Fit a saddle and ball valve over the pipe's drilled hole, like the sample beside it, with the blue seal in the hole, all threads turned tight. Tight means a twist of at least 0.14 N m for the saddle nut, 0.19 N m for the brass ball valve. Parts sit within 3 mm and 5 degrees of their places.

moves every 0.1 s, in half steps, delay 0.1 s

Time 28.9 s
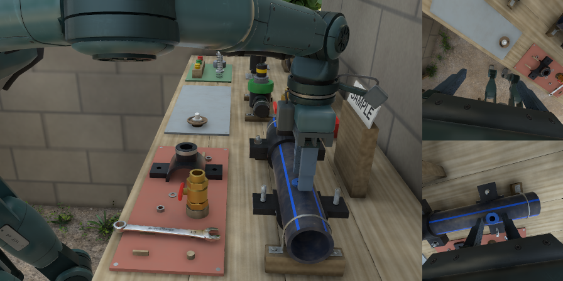C525 R537581384500600500495500400039e484510333 L471541498501600499530499405110e415504545

hold
hold
hold
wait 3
R500502500
R500506500
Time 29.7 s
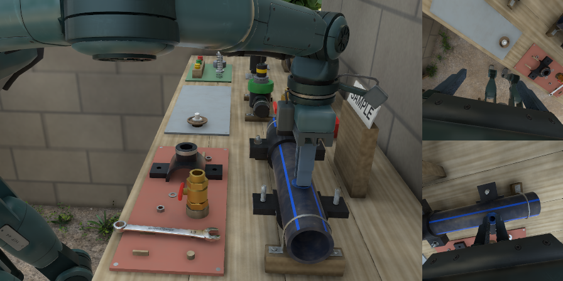C525 R537582384500600500495500400013e484510333 L471541498501600499530499405110e415504545

R500508500
R500510500
R500514500
R500518500
R500520500
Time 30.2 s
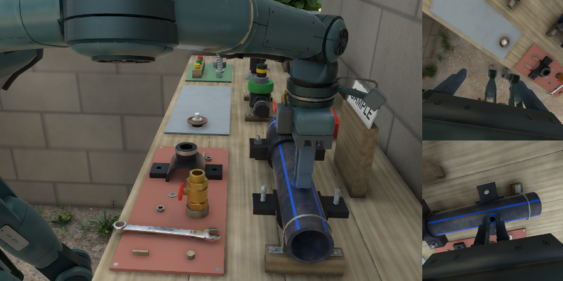C525 R537582384501600500495500400013e485511333 L470541498501600499530499405110e415504545

R500524500
R500528500
R502502500
hold
hold
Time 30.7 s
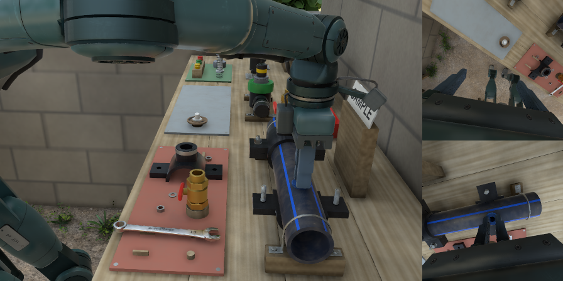C525 R537582384500600500495500400013e485511333 L471541498501600499530499405110e415505545

hold
hold
hold
R496488503
R493476505
R475470524
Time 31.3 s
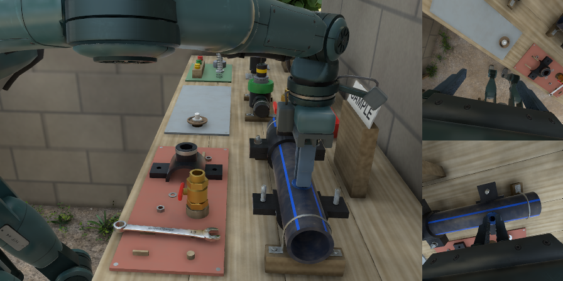C525 R537581385500600500495500400013e485511333 L471541498501600499530499405110e415504545

R454476545500500500540
R437486564500500500540
R426498574500500500537
R421508579e510486529
R421512579500498502500e514488536
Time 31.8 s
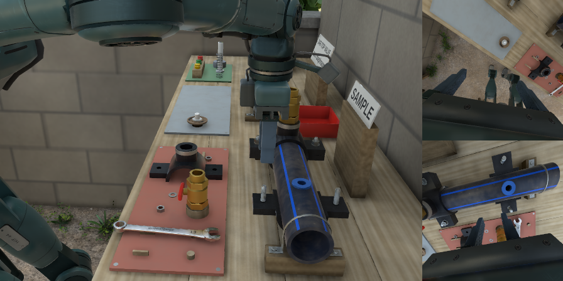C525 R522577399501600500495500400042e485507335 L471541498501600499530499405110e415504545

R423516576e517494544
R423520576e517496548
R425522576
R424524574
R431524567
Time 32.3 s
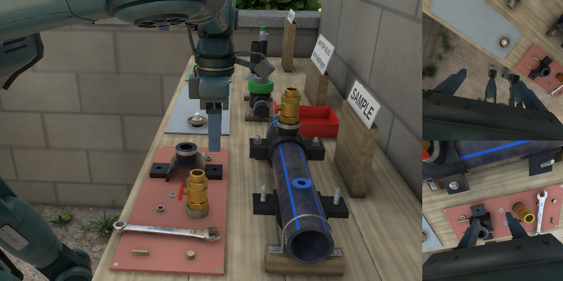C525 R504581417500600500496500400056e489505347 L471541498501600499530499405110e415504545

R444522557
R462518540
R475514522
R489508510
hold
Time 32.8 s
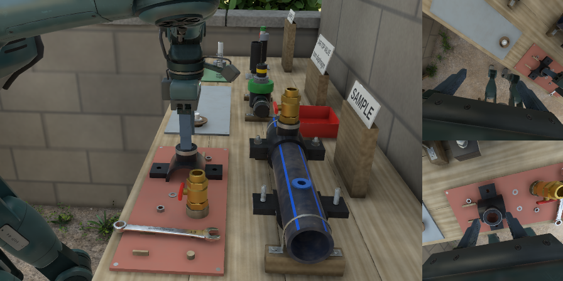C525 R490587431500600500496500400056e492507359 L471541498501600499530499405110e415504545

hold
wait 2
R500508500
R500516498
R498526498502500500500
R498532498e501508508
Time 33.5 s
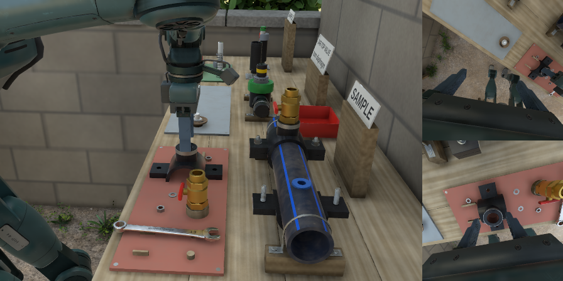C525 R490589431500600500496500400056e492508360 L471541498501600499530499405110e415504545

R500528500e501506508
R500516500e501506506
R500508500e501504504
Re500502502
hold
